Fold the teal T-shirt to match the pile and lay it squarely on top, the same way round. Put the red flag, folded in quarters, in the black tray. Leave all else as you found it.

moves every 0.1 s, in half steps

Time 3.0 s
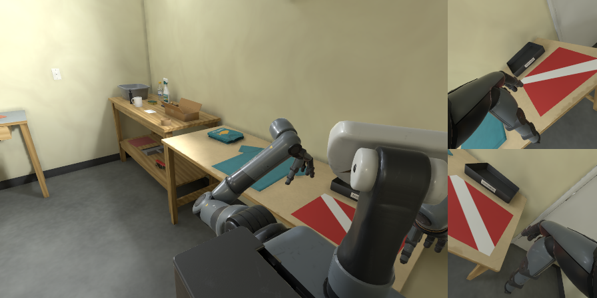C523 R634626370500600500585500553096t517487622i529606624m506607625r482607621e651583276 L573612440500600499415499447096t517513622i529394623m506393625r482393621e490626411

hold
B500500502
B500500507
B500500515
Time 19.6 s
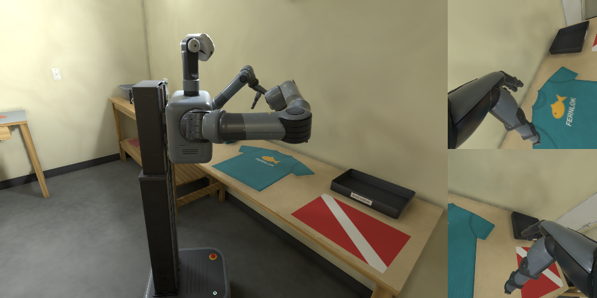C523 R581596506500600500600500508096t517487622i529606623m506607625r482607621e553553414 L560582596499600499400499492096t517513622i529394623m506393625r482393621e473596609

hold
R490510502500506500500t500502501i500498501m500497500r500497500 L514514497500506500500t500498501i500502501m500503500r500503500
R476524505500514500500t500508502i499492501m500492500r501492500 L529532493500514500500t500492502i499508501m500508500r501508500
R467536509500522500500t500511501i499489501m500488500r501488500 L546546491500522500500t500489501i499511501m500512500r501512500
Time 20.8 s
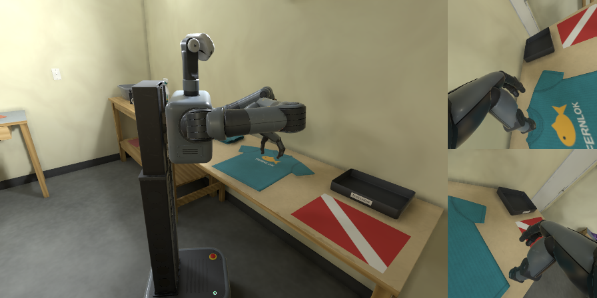C523 R561618511500600500593500463064t517507624i527587625m506588625r484586621e555552437 L587611590498600500407499537064t517493624i527413625m506412625r484414621e487600605

R456546509500528500500t501524497i499487499m500493499e491482564 L561562485499530498500t501476497i499513499m500507499
R457544511500528500500t500499500i500499500m500499500e489484560 L561560485501530497500t500501500i500501500m500501500
R457546511500528500500i500503500m500501500e486492563 L561562485501528497500i500497500
R460550507501528502500e486504557 L557564486499528498500
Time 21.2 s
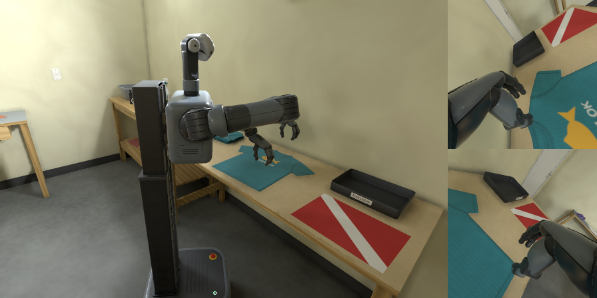C523 R550630513501600500581499441053t517514624i527582625m506584624r484585621e553549451 L602626586499600500419499558052t517486624i527418625m506416624r484414621e499601600

R464552506501528502500e490522545 L549566489499528498500
R468556506500522500500e493544537 L545568489501524497500m500499500
R472560507500516500500e493546531 L539568489501516497500
R482558503e495540519 L525564492502508499500
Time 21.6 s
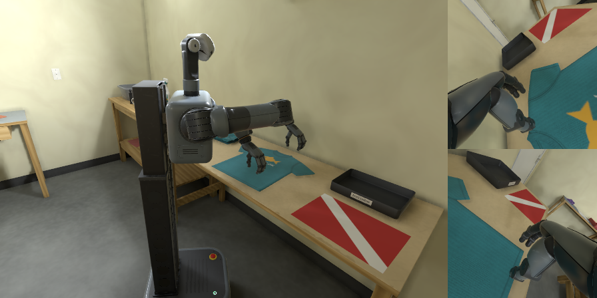C523 R543642515501600500570500428060t517509624i527585625m506585624r484585621e551556460 L612642583500600500430500572060t517491624i527415625m506415625r484414621e510602593

R490554502e496534512 L511558496
R496542501 L504542499499500498500
R498530501500500500500 L498530501
R500514500 L498514501
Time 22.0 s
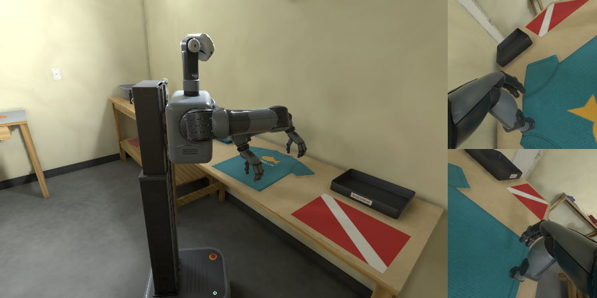C523 R542651515500600500569500428060t517509624i527585625m506585624r484585621e550562462 L613651583500600500431500572060t517491624i527415625m506415625r484414621e512604589

R500504500 L500504500
hold
hold
R500504500 L497504499
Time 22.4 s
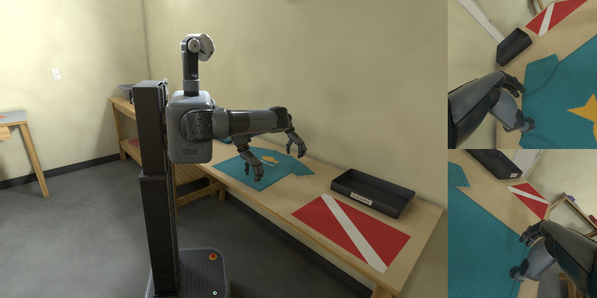C523 R542653515500600500569500428060t517509624i527585625m506585624r484585621e550563462 L613652583500600500431500572060t517491624i527415625m506415625r484414621e512604589

R500510500 L497510499
R500514500 L497514497
R499516498 L496516495
R499516498 L496516495
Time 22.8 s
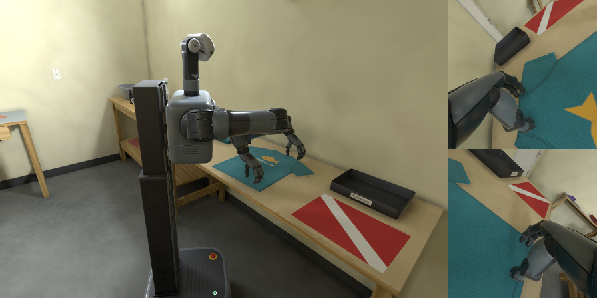C523 R542656515500600500569500428060t517509624i527585625m506585624r484585621e550564463 L612656582500600500431500572060t517491624i527415625m506415625r484414621e511605589

R500514500 L496514495
R500510500 L497510497
R500506500 L497506497
hold
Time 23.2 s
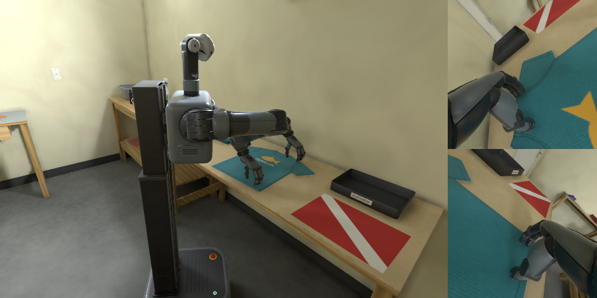C523 R542658515500600500569500428060t517509624i527585625m506585624r484585621e549566463 L612658582500600500431500572060t517491624i527415625m506415625r484414621e510606589

hold
L500500500
hold
R500502500
R500504500 L500504500
R498506501 L500506500
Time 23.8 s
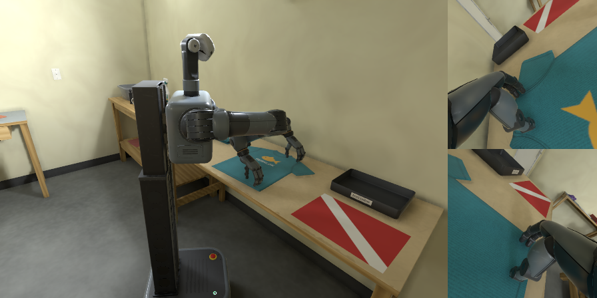C523 R542658515500600500569500428060t517509624i527585625m506585624r484585621e549566464 L612658582500600500431500572060t517491624i527415625m506415625r484414621e510606589

hold
R499502498 L500502500
hold
L499500498
hold
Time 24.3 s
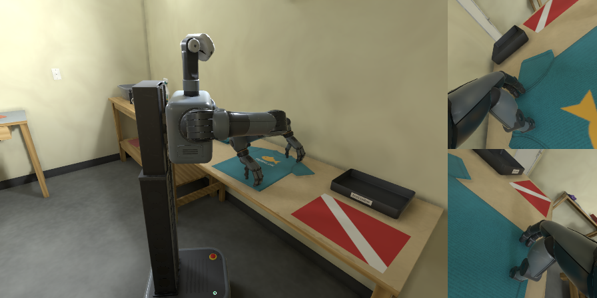C523 R542659515500600500569500428060t517509624i527585625m506585624r484585621e549566464 L612659582500600500431500572060t517491624i527415625m506415625r484414621e510606588

R500502500 L500502500
R500504500 L500504500
R500504500 L500504500
hold
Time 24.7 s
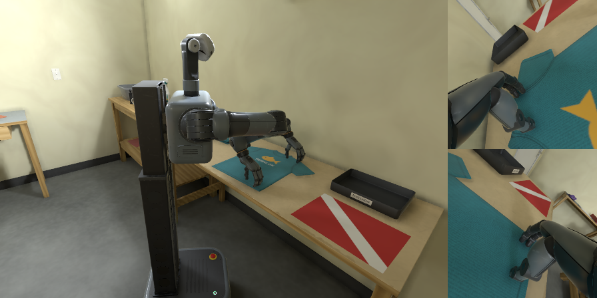C523 R542660515500600500569500428060t517509624i527585625m506585624r484585621e549567464 L612660582500600500431500572060t517491624i527415625m506415625r484414621e510606588

hold
hold
R500502500 L500502500
R500504500
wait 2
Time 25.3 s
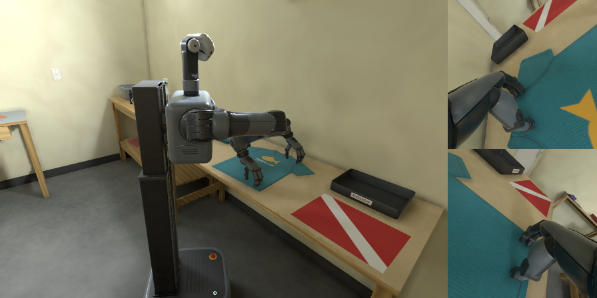C523 R542660515500600500569500428060t517509624i527585625m506585624r484585621e549567464 L612660582500600500431500572060t517491624i527415625m506415625r484414621e510606588

L500504500
hold
Rt500499500
Rm500500501
L500502500
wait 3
Rt499499500 L500502500
L500504500
R500504500m500501500
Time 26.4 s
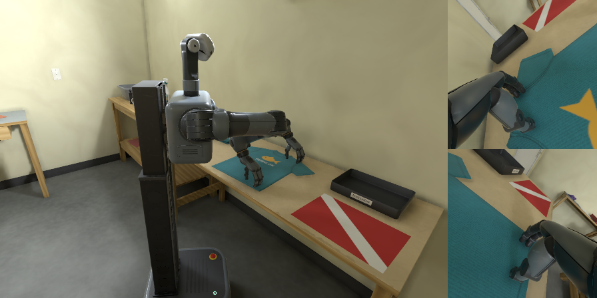C523 R542660515501600500569499428061t516508624i527585625m506585625r484585621e549567464 L612660582500600500431500572060t517492624i527415625m506415624r484414621e510607588

L500504500
hold
Rt500500499
hold
L500506500
L500508500i500499500
hold
Rt500500501 Lt499500499
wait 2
Rt500504500i500497500m500497500r500497500 Lt500496500i500502500m500503500r500503500
Rt500505500i500495500m500495500r500495500 Lt500493501i500505500m500505500r500505500
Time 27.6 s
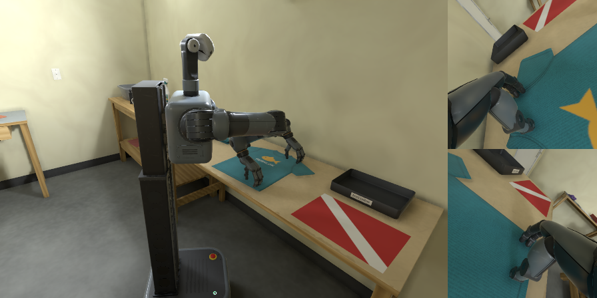C523 R542660515501600500569499428060t517508624i527585625m506585625r484585621e549567464 L612661582501600499431501572060t516492623i527415625m506415624r484415621e510607588

hold
Rt500505500i500495500m500495500r500495500 Li500505500m500505500r500505500
Ri500495500m500495500r500495500 Lt501496500i500505500m500505500r500505500
Rt500504500i500495500m500495500r500495500 Lt501496500i500505500m500505500r500505500
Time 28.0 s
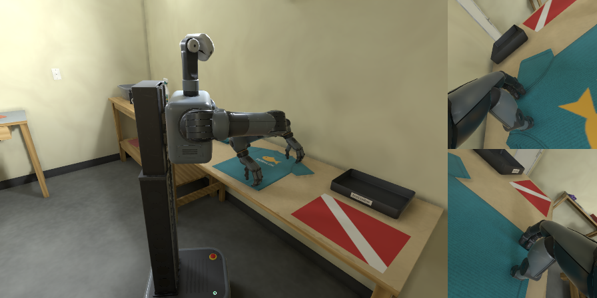C523 R542660515501600500569500428050t517512624i526579625m506579624r485578621e549567464 L612661582500600500431501572050t516487624i527420625m506421624r485421621e511607588

Rt500504500i500495500m500495500r500495500 Li500505500m500505500r500505500
Rt500505500i500495500m500495500r500495500 Lt500496500i500505500m500505500r500505500
Ri500495500m500495500r500495500 Lt500495500i500505500m500505500r500505500
Rt500505500i500495500m500495500r500495500 Li500505500m500505500r500505500
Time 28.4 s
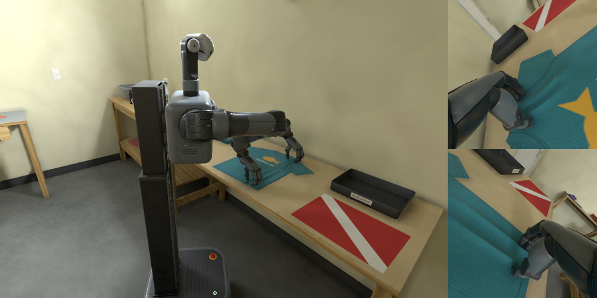C523 R542660515500600500569500428042t517515624i526574625m506573624r485572621e549567464 L612661581500600500431501572042t516485624i526425625m506427624r485427621e511607588

Rt500505500i499495500m500495500r500495500 Lt500495500i500505500m500505500r500505500
Rt500505500i499495500m500495500r500495500 Lt500495500i500505500m500505500r500505500
Rt500505500i499494500m500495500r500495500 Lt500494500i500505500m500505500r500505500
Rt500506500i499494500m500495500r500495500 Lt500494500i500505500m500505500r500505500
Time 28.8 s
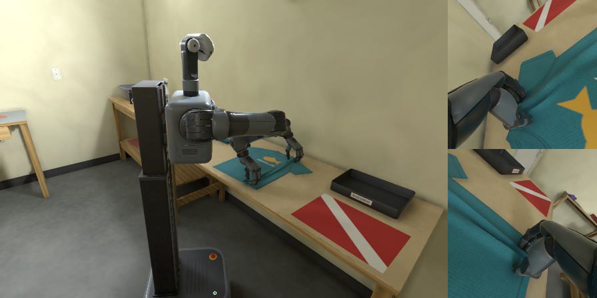C523 R542660515501600500569500428032t517519624i525568625m506567624r486566621e549567464 L612660581500600500431501572033t516481624i526430625m506432624r486434621e511607588

Rt500506500i499494500m500495500r500495500 Lt501494500i500505500m500505500r500505500
Rt500506500i499494500m500495500r500495500 Lt501493500i500505500m500505500r500505500
Rt500506500i499494500m500495500r500494500 Lt501493500i500505500m500505500r500505500
Rt500507499i499493499m500495500r500494500 Lt500493499i499505500m500505500r500505500
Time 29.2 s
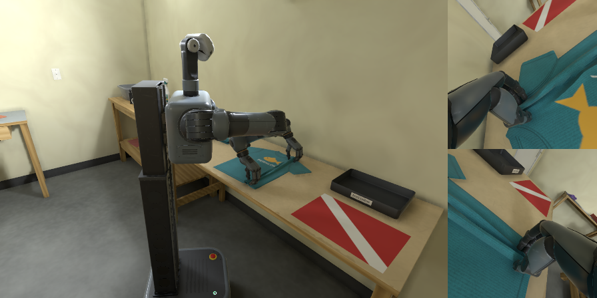C523 R542660515501600500569500428022t517523624i525562625m506562624r486561621e549567464 L612660582500600500431500572024t517477624i525435625m506438625r486439621e511607588

Rt500507499i499493499m500495500r501494500 Lt500492499i499505500m500505500r500505500
Rt500507500i499494500m500495500r501494500 Li499506500m500505500r500506500
Ri500495500m500495500r501494500 Lt500495500i499506500m500505500r500506500
Rt500505500i499494500m500495500r501494500 Lt500495500i499506500m500505500r501506500
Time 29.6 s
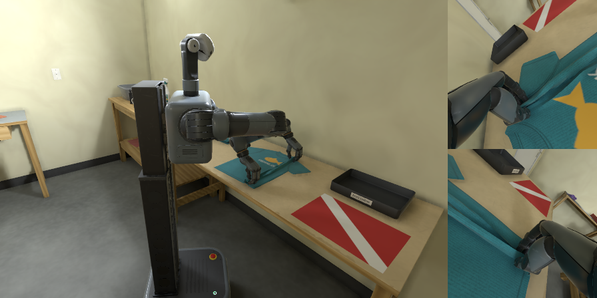C523 R542660515501600500569500428010t516530624i524555625m506556625r487553621e549567464 L612660581500600500431501572011t517470624i525441625m506443625r487445621e511607588

Rt500507500i499493499m500495500r500495499 Lt500495500i499506500m500505500r501506500
Rt500508500m500495500 Lt500494500i499507500m500506500
Rt500506500m500495500 Lt500493500i499507499m500506500
Rt502518494i499489496m500495497 Lt500492499i499507498
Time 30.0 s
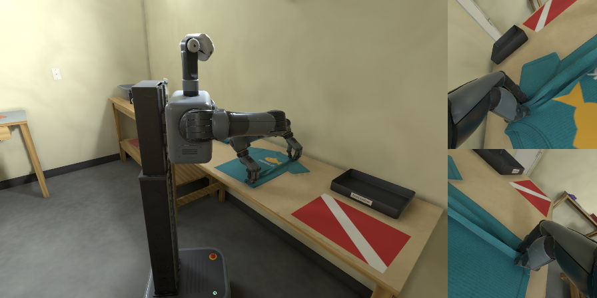C523 R542659515501600500569500428003t516532625i524551625m506551626r487548621e549567464 L612660581501600499431501572003t516467625i524447626m506449626r487452621e511607588

Rt504532487i498482492m500490495 Lt501488497i499508498m500504498
Rt506541480i498476488m500487493 Lt503474490i499516493m500509495
Lt505462482i498523489m500512493
Lt506459480i498524489m500513493
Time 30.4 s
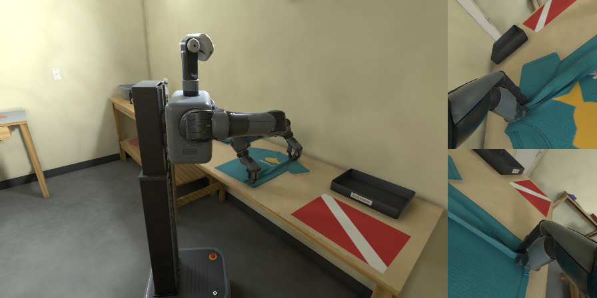C523 R542659515501600500569500428000t516535624i524550625m506551625r487548621e549567464 L612660581500600500431500572000t516466625i524449625m506450625r487452621e511607588

hold
hold
Li498524488m500514493
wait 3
R500502500 L499504503
R500496500 L499496503
R502490499 L501488502
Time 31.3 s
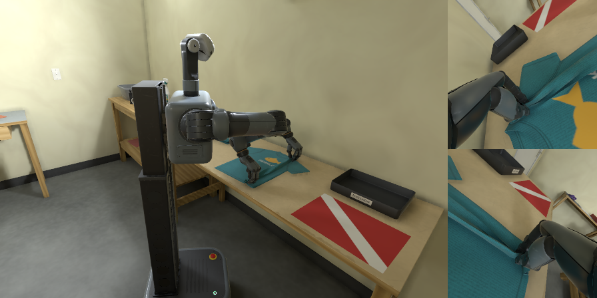C523 R542659515500600500569500428000t516535624i524550625m506551626r487548621e549566464 L612660581500600500431500572000t516466625i524449625m506450626r487452621e510607588

R500482500 L501476502
R498470501 L500464500
R498460501 L498454501
R498448501 L498444501
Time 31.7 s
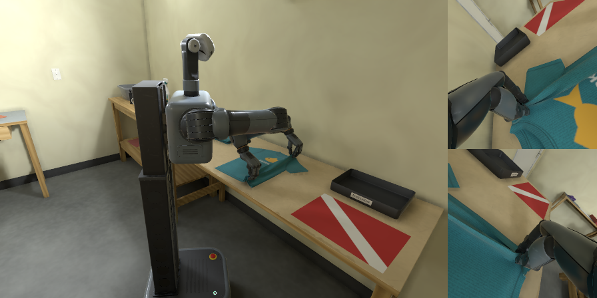C523 R542654515500600500569500428000t516535624i524550625m506551626r487548621e550563463 L612654582500600500431500572000t516466625i524449625m506450626r487452621e510605590

R496440501 L497438503
R496436501 L497434503
R496434501e500452494 L497434503
R496434501e495442498 L498434501
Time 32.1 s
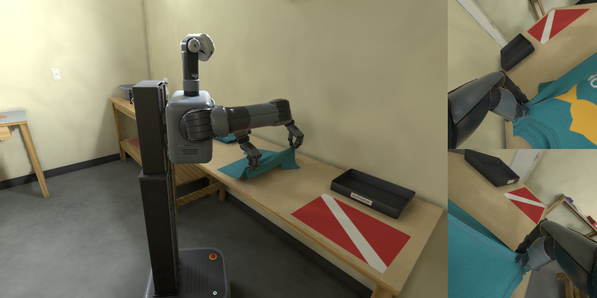C523 R541639516500600500569500428000t516535624i524550625m506551626r487548621e550554461 L611639582500600500431500572000t516466625i524449625m506450626r487452621e510601593

R499436503e494446496 L496436501
R499446503e492450497 L496444501
R498454501e489452500 L499452503
R498466501e491464499 L499466503
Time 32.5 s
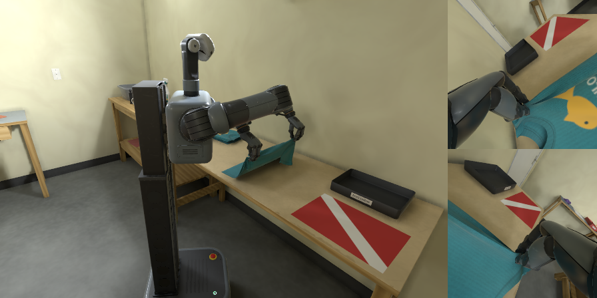C523 R541628516500600500569500428000t516535624i524550625m506551626r487548621e549542460 L611627583500600500431500572000t516466625i524449625m506450626r487452621e511597595

R498476501 L498478501
R498488501 L499488498
R500498500
hold
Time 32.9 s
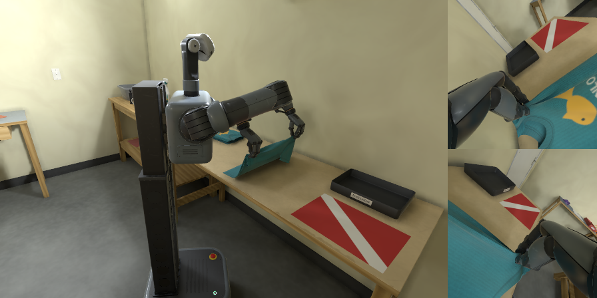C523 R540623516500600500569500428000t516535624i524550625m506551626r487548621e548539460 L611623583500600500431500572000t516466625i524449625m506450626r487452621e511596595

hold
hold
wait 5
R499498498 L500496500
R499488498e502490499 L500488500e502488499
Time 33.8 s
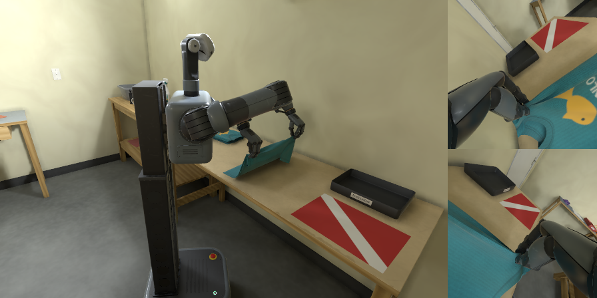C523 R541623516500600500569500428000t516535624i524550625m506551626r487548621e548539460 L611623583500600500431500572000t516466625i524449625m506450626r487452621e511596595

R500474500e500474500 L500474500e500474500
R500460500e500462500 L500460500e500462500
R497450499e499454498 L500448500e503456501
R497450499e499456498 L500448500e503456501
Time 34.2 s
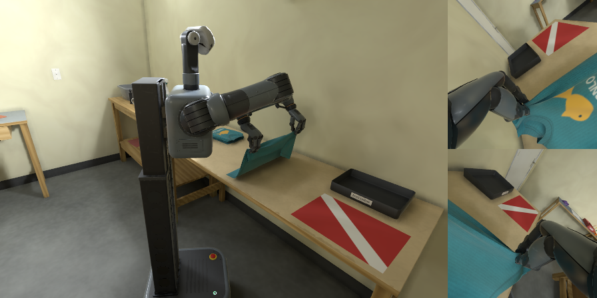C523 R541615516500600500569500428000t516535624i524550625m506551626r487548621e548532460 L611615583500600500431500572000t516466625i524449625m506450626r487452621e511589595

R500458500e499460498 L499458498e500462500
R500462500e500462500 L500464500e500464500
R500464500e500464500 L500466500e500464500
R500464500e500464500 L500464500e500464500
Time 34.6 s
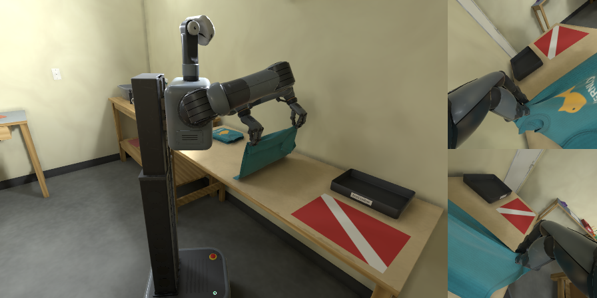C523 R540606516500600500569500428000t516535624i524550625m506551626r487548621e548523460 L611606583500600500431500572000t516466625i524449625m506450626r487452621e511580596

R500466500e500466500 L498464501e500464500
R499466498e500464500 L498464501e500464500
R499472498e501468502 L500472500e499466498
R500484500e501480504 Le499476498
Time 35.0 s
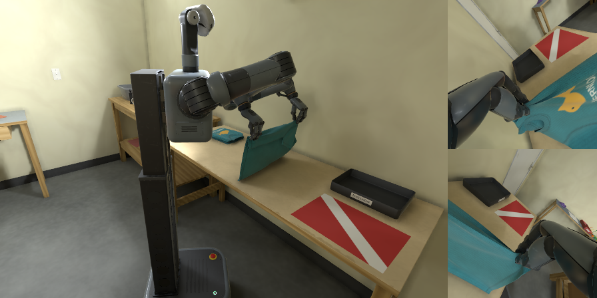C523 R541599516500600500569500428000t516535624i524550625m506551626r487548621e548515460 L611598583500600500431500572000t516466625i524449625m506450626r487452621e511572595

L500498500
hold
hold
hold
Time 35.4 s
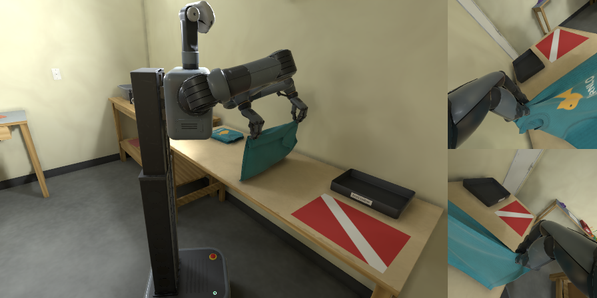C523 R541598516500600500569500428000t516535624i524550625m506551626r487548621e548515460 L611598583500600500431500572000t516466625i524449625m506450626r487452621e511571595

L499496498
hold
hold
R508490493500498500500e495476493 L503490497500498500500
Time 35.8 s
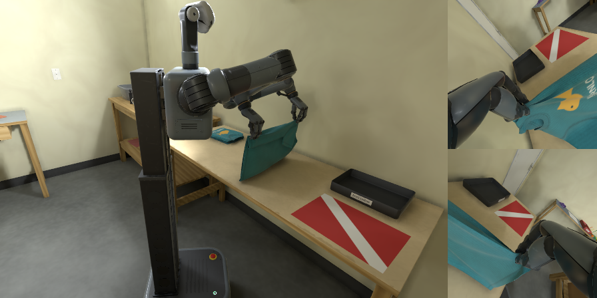C523 R541598516500600500569500428000t516535624i524550625m506551626r487548621e548515460 L611598583500600500431500572000t516466625i524449625m506450626r487452621e511571595

R517480483500496500500e493458481 L508480493500496500500
R526468473500494500500e499458464 L512468487502494499500
R532462466501494502500e502466452 L512462482502492499500
R535460465501492502500e504472445 L514458481500492500500
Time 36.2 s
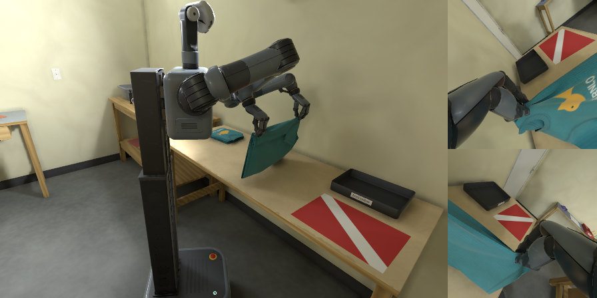C523 R546592511500600500572500431000t516535624i524550625m506551626r487548621e548506453 L613592581500600500428500569000t516466625i524449625m506450626r487452621e513569595

R535460465500492500500 L515460483500492500500
R536460466500492500500 L516460485500492500500
R535460469498492501500 L514460486500492500500
R534460467498492501500 L514460486499492498500
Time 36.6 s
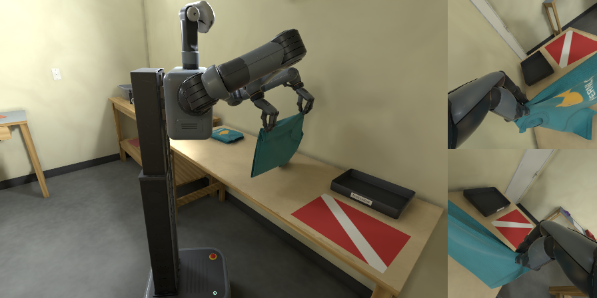C523 R553584504500600501576501435000t516535624i524550625m506551626r487548621e547501440 L616584578500600500424500565000t516466625i524449625m506450626r487452621e517566594

R535462465499492498500 L510460483499492498500
R537462464499492498500 L508460482500490500500
R537464464499490498500 L506462483499490498500
R537466464499488498500 L502466484499488496500
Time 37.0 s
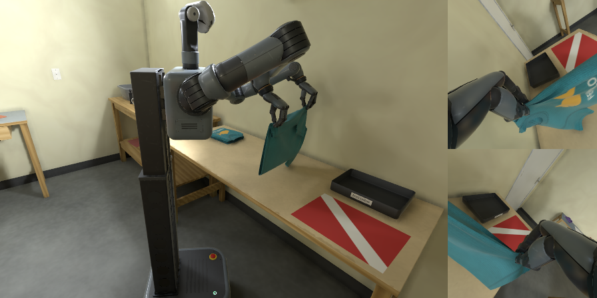C523 R562575495500600500581500441000t516535624i524550625m506551626r487548621e545497428 L618575574501600500419501559000t516466625i524449625m506450626r487452621e520563593

R535466465499486498500 L500468485499486496500
R537466462499486496500 L496466484499486496500
R537468462499486496500 L495466483499486496500
R538468461499486496500 L493468483499484496500
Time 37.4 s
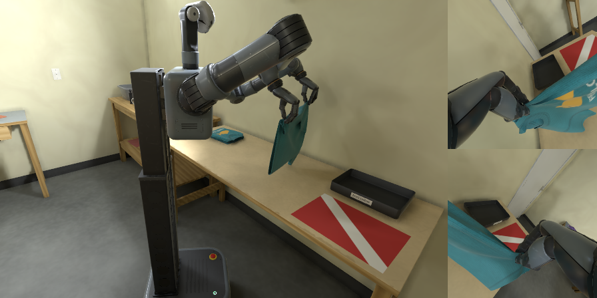C523 R570568487503600499587497450000t516535624i524550625m506551626r487548621e541495415 L618567570503600499413503550000t516466625i524449625m506450626r487452621e519563593

R538468461499486496500 L493468483499486496500
R538470461499484496500 L493470483499486496500
R538470461497484497500 L495470483499486496500
R538470461499486496500 L495470483497486497500
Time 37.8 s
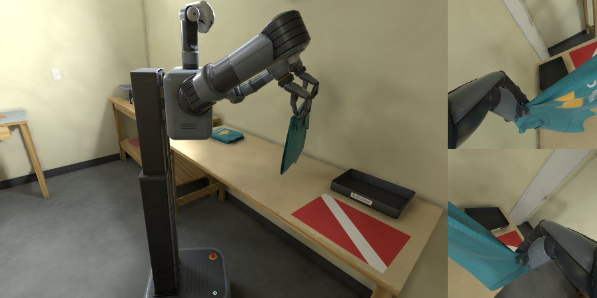C523 R579561478505600498592495461000t516535624i524550625m506551626r487548621e536495404 L617561566506600498408506540000t516466625i524449625m506450626r487452621e519562593

R539472463499486496500 L493472483497486497500
R542476464499486496500 L495476481499486496500
R544480465499484496500 L495480481499486496500
R544484465500482496500 L496482478499486496500
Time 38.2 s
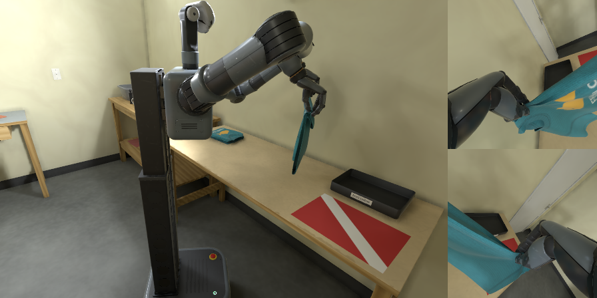C523 R587556471508600498595492470000t516536624i524550625m506551626r487548621e531497395 L616556563509600498405509531000t515466625i524449625m506450626r487452621e520562593

R545488467500480494500 L496486478499488496500
R549490466500480494500 L495490476500488496500
R549494466500480496500 L495494476500488496500
R550494468500480496500 L497496475499488496500
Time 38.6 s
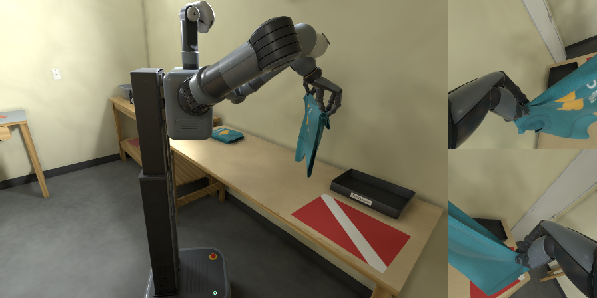C523 R599554463512599499598488487000t516536624i524550625m506551626r487548621e527500388 L615553557512599498403512520000t515466624i524449625m506450626r487452621e521563592

R550494469500480496500 L497496475499488496500
R550494469500480496500 L494494474500488496500
R548496470500480496500 L495496476500488496500
R543496472500480496500 L496496478499490496500
